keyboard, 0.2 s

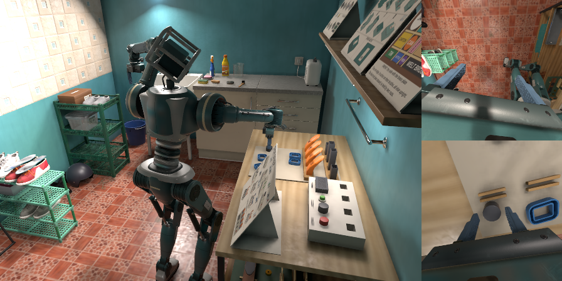R 347 821 1657, 2 100 0, -24 0 -97, 58. L -475 458 1847, 0 100 0, 87 0 -49, 110. Base. Camera 870, -1 43 90, 100 3 0

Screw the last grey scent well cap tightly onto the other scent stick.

R> f13
